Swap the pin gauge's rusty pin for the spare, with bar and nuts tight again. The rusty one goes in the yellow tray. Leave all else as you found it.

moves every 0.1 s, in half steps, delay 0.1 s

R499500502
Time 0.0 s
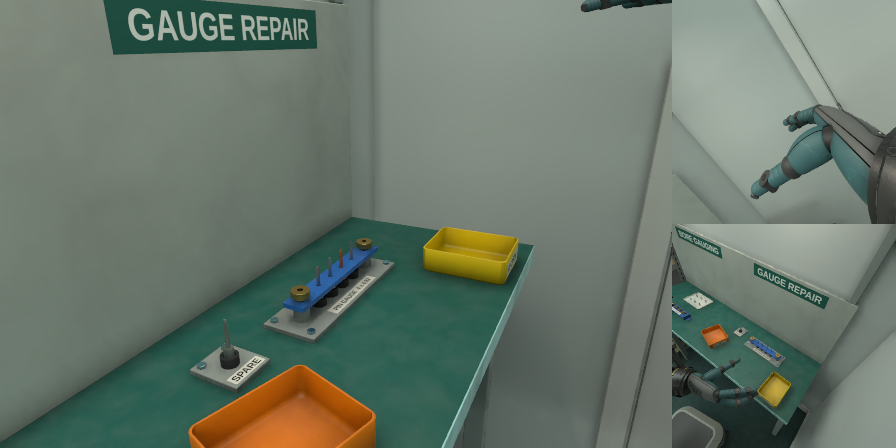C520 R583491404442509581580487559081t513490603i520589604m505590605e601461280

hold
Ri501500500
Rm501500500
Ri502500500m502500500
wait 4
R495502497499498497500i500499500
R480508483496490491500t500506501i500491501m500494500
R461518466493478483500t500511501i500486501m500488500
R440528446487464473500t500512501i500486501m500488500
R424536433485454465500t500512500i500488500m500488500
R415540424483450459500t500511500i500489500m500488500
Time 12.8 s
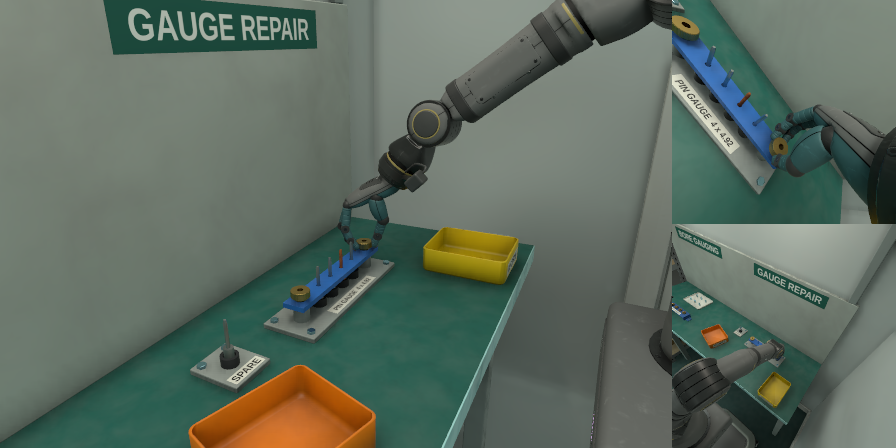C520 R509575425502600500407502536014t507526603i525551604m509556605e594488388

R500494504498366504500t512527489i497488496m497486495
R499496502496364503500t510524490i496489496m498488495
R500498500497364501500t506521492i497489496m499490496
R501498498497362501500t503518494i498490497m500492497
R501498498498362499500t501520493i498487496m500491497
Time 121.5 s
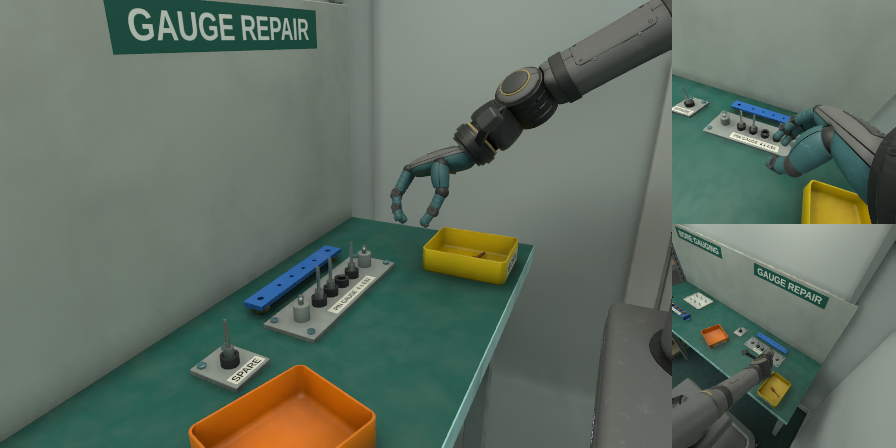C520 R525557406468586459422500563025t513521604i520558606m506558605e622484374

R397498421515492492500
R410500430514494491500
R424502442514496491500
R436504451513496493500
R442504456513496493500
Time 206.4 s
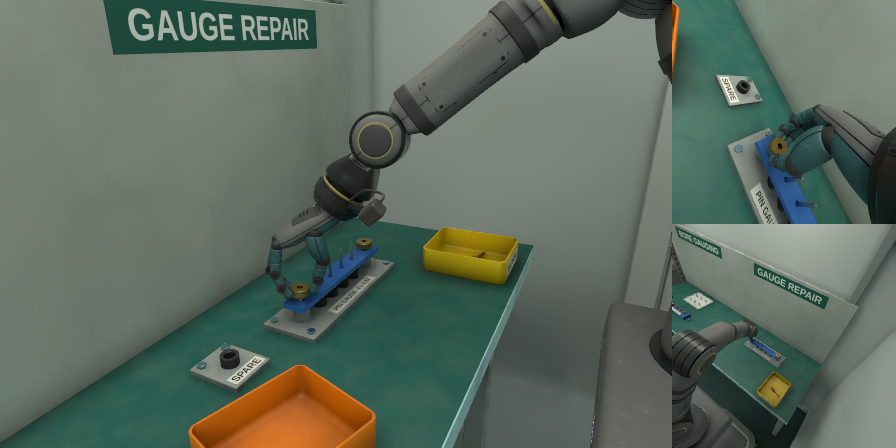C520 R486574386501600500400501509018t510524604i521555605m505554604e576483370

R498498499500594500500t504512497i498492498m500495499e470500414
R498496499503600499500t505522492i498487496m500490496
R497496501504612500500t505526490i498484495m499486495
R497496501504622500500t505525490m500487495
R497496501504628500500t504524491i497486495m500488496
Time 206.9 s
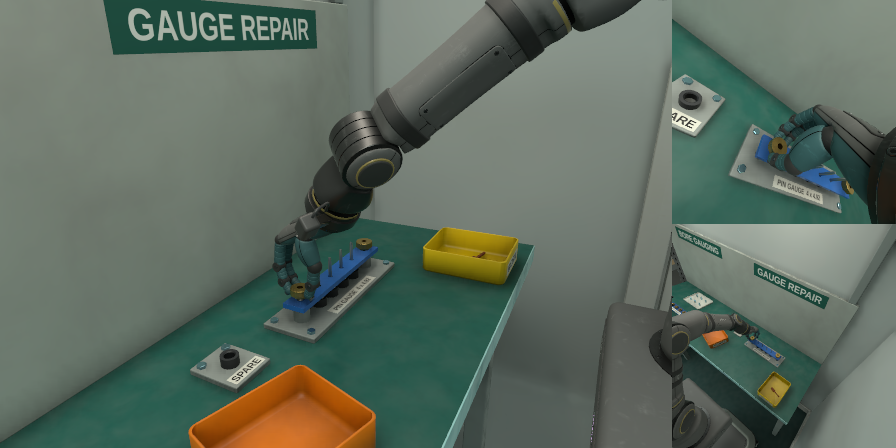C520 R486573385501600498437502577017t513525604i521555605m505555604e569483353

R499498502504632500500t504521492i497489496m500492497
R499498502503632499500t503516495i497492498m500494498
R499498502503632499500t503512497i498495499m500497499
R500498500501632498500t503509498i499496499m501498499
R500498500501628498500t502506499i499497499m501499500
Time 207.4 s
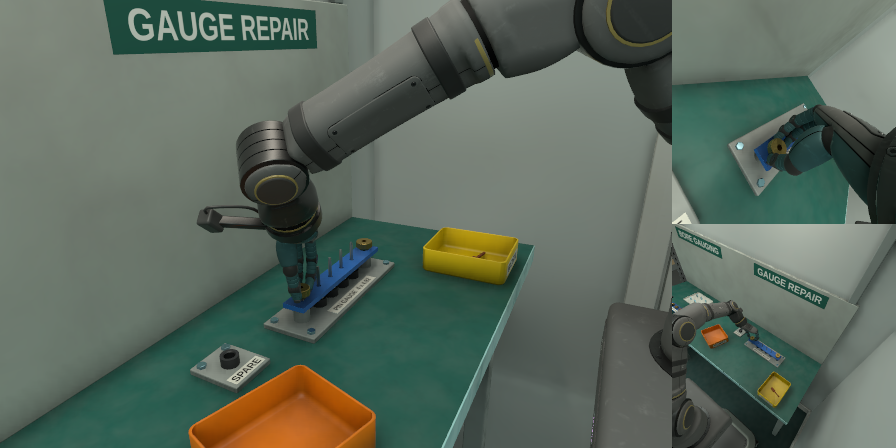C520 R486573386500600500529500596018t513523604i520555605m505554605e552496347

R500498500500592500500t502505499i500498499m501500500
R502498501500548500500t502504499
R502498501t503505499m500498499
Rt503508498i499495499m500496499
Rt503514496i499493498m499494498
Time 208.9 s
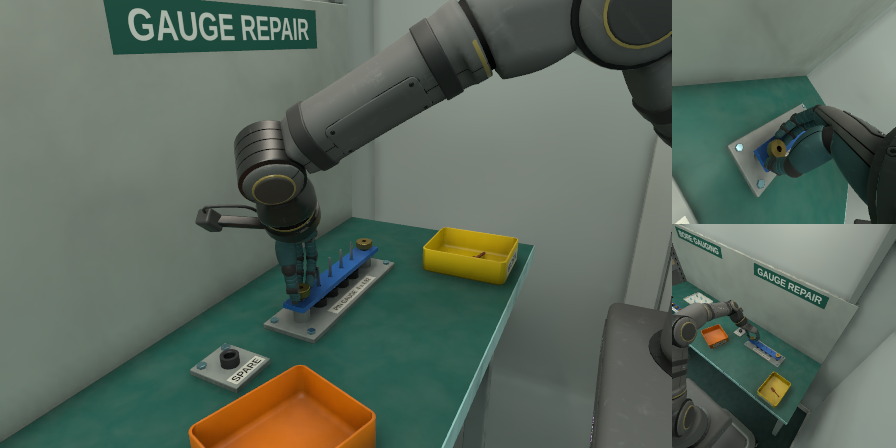C520 R486573386500600500521500598028t513519604i520559605m506559605e556493347

R502500501500370500500
R503500499500378500500
R502500501498388499500
R500500500497398501500
R498500504499406502500
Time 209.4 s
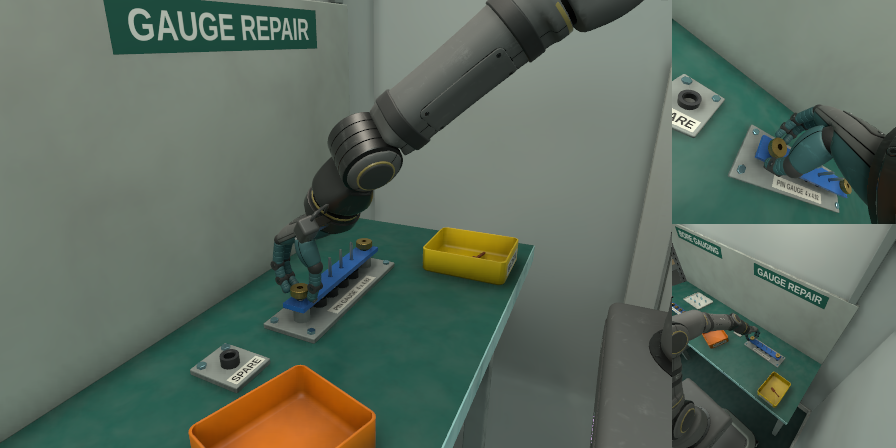C520 R486573385501600500425501566030t513518604i520560605m506560605e571483354

R498498504499414502500
R497498505499416502500e527518609
R496498503497406501500
R497496501495396502500
R496492503495384502500e514582638
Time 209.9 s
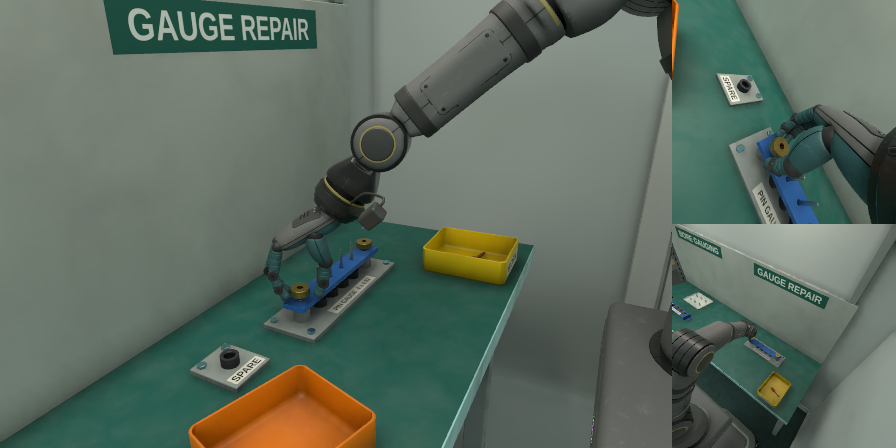C520 R487574385502600502400502503030t513518604i520560605m506561605e577485375

R495490504495376502500
R496494503495370502500
R498498504496368500500
R501500503497368501500
R501500503498372499500
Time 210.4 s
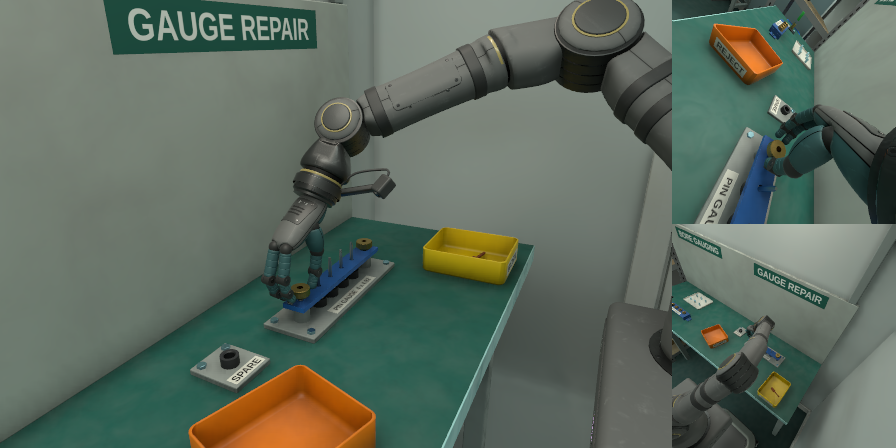C520 R486573385500600501439501421030t513518604i520560605m506561605e574505399

R504502502498406499500
R503500499498448499500
R503500499
hold
hold
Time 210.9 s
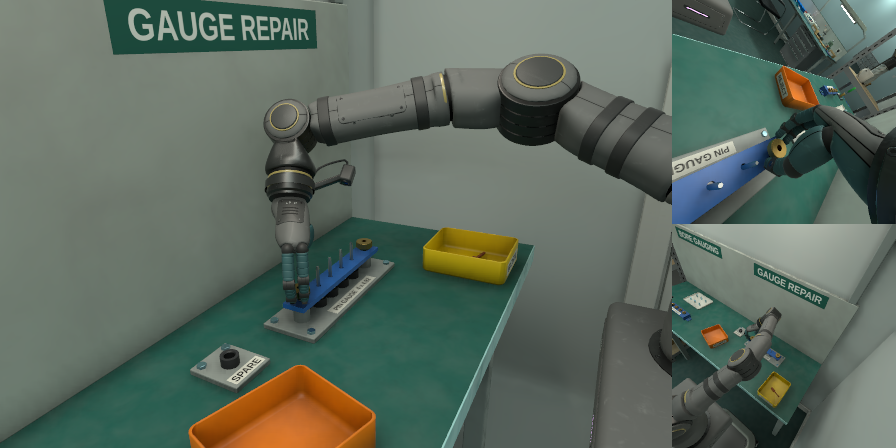C520 R486573386500600500496500400030t513518604i520560605m506561605e560518397

hold
hold
hold
R498500499
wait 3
Rt500502500i500499500m500499500
R502498501500502500500t500505500i500496500m500495500
Rt500505500
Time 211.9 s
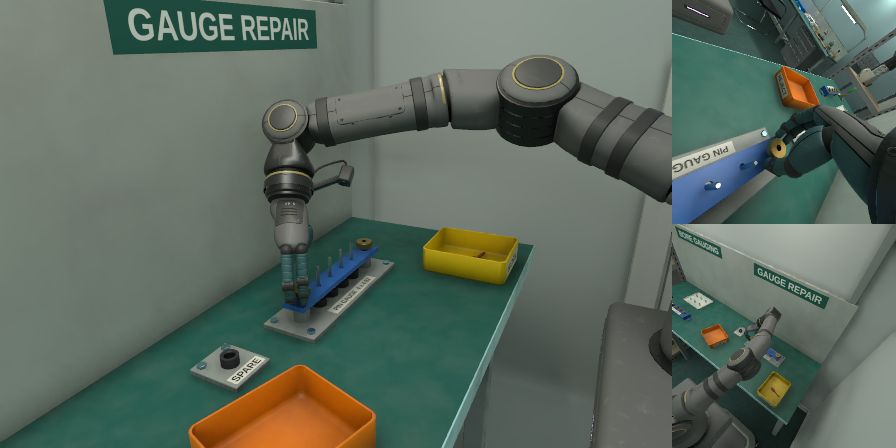C520 R486573385500600500496500400030t513518604i520560605m506561605e560518397

R502498501500510500500t500505500i500496500m500495500
R500498500500546500500t500505499i499499500m500499499
R500498500500588500500t502519494i499493498m499494497
R500498500500618500500t504530487i498487495m499488494
R501498498500630500500t506535482i498484494m499485493
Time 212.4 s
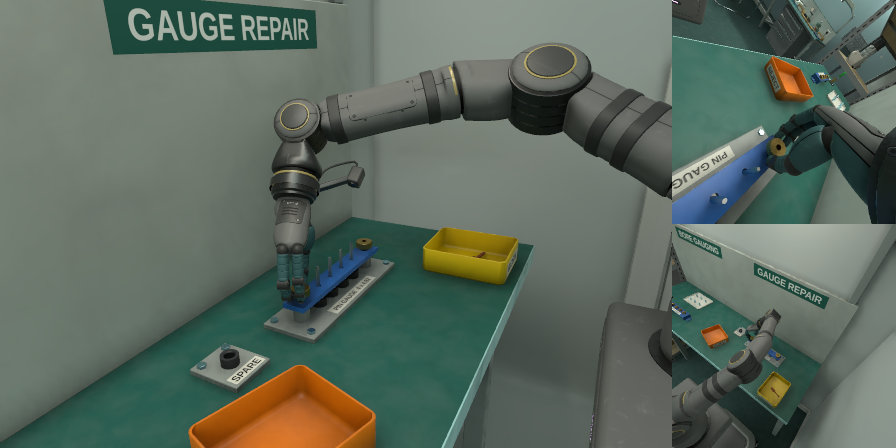C520 R486573386500600500481500402022t512521605i520556605m505555605e566513399

R502498496500632500500t507535482i498483494
R502498496499632502500t507536482i497482493m500486494
R503500495499626502500t507532484i497483494m500487495
R502502496500620500500t508527489i497487496m500490497
R501500498500608500500t509520494i498491498m500493498e478436360
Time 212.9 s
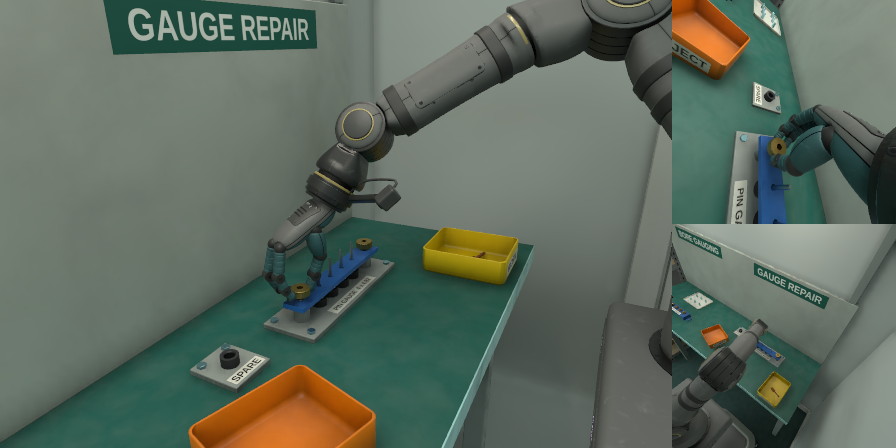C520 R486574386501600500405501469016t508525603i520554604m505553604e579491388

R499498497502596501500t509513497i499494499m500496499e475458370
R499498497501588503500t507509498i499496499m500498499
R498500495499586502500t505506499i499497499m500499500e473490400
R497498496499590502500t504504499m501500500
R496498498502596501500t504506499i499495499m500498500
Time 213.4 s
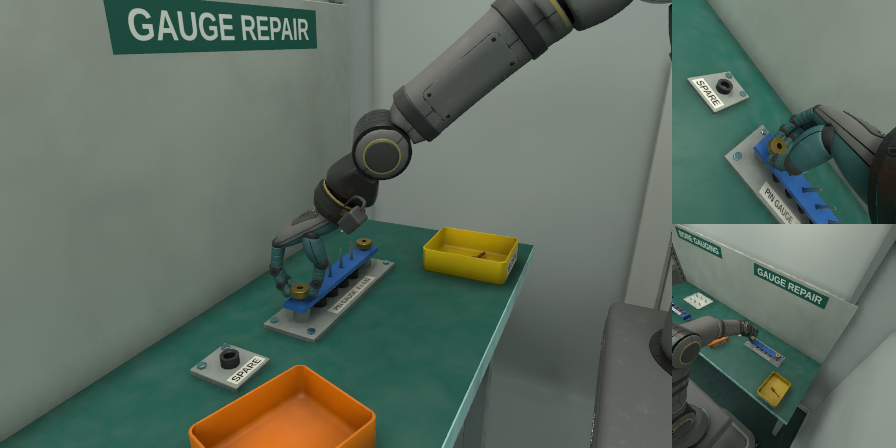C520 R486574386501600500406501535019t512524604i520556605m505554604e573482361

R496498500504608500500t503512497i499493498m500494498
R496498500504620500500t503520493i499489497m500490497
R497498501503628499500t503524491i499488496m500489496
R498498499503632499500
R498498499503632499500t503522492i498490497m500491497
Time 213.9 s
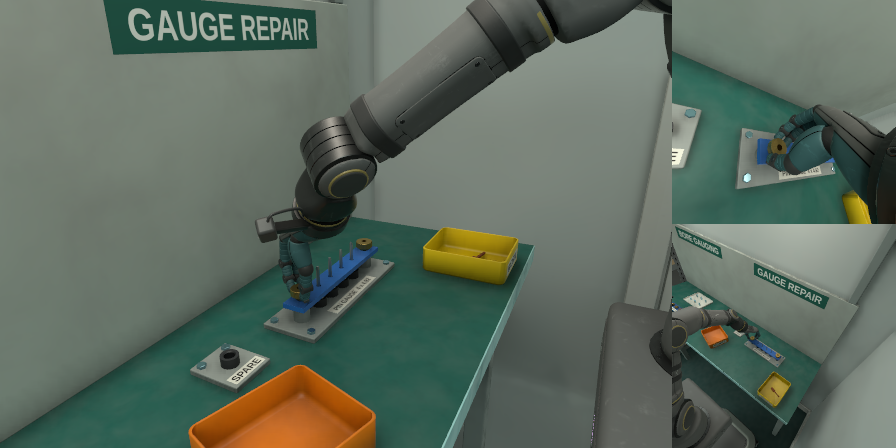C520 R486574386500600499469501595018t513523604i520554605m505554604e563487348

R498498499503632499500t503519494i498492498m500493498
R498498499501632498500t503516495i499494498m500494498
R498500499500630500500t503512497i499495499m500496498
R500500500500596500500t503509498i499496499m500497499
R500498500500552500500t502506499i499497500m500498499
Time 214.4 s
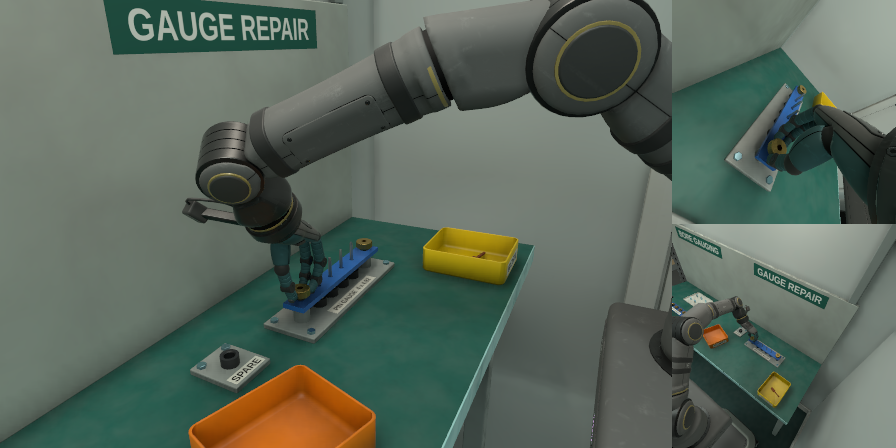C520 R486573386500600500555500583018t513524604i520555605m505554605e545505348

R500498500
Rm500497499
Rt502504499i500498499m500498499
Rt502503499
Rt501501500i500499500m500499500
R499500502500496500500t499500500i499500500m500500501
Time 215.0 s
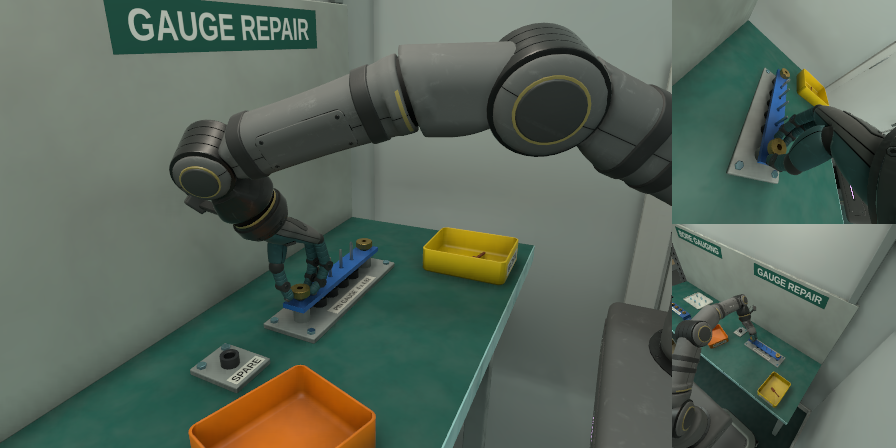C520 R486573385500600500579500561020t513523605i520556605m505556605e542511350

R499500502500462500500t500499500i500501500m500501500
R499500502500420500500t500498500i500502500m500502500e544430480
R500498500500386500500t500497500i500503500m500502499
R502498501500372500500t500495500i500504500m500504500
R503498499500368500500t500497500
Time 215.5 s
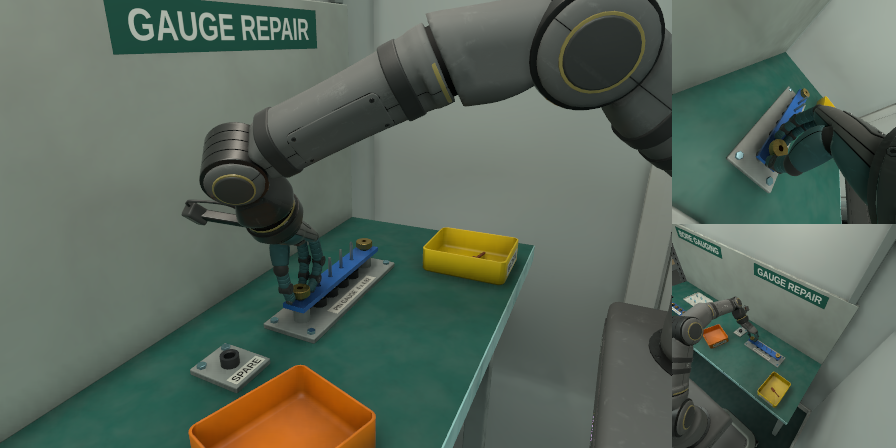C520 R485574386500600500542500591026t513520605i520559606m505558605e548501347

R503498499500368500500m500502500
R503500499500368500500
R502500501500370500500
R501500498500378500500
R500500500497390501500
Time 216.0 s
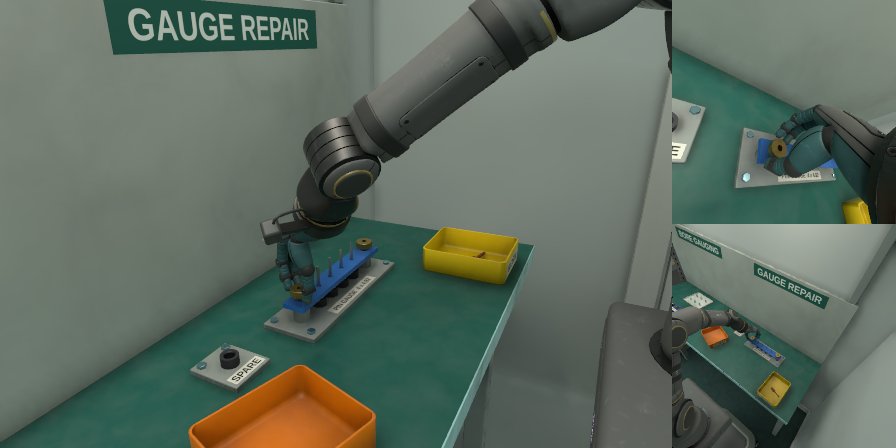C520 R486574385501600500446500584030t513518605i520561606m505561605e565485349

R500500500497400501500
R500500504499408502500i500499500
R500500504499414502500
R498498504499416502500e528518607
R496498503497408501500
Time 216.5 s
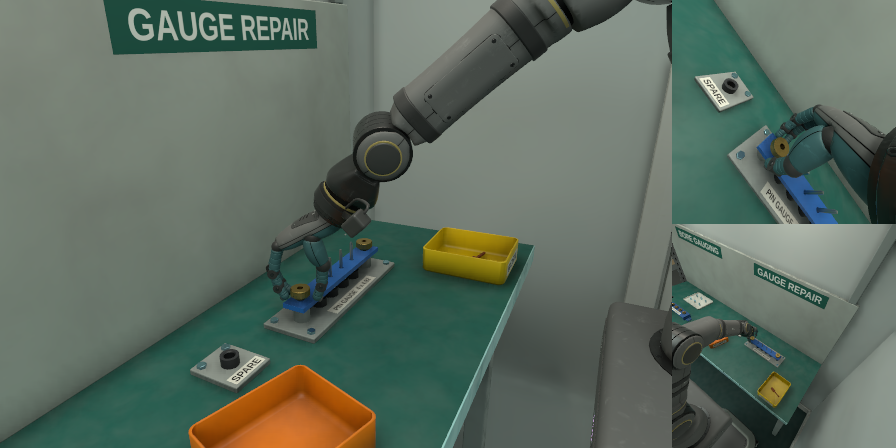C520 R486574385501600501405501531030t513518605i520561605m505561605e574482364

R496496500497398501500
R496492503495386502500e517578640
R496492503495378502500i500501500
R498492504495372502500
R498496504496368500500
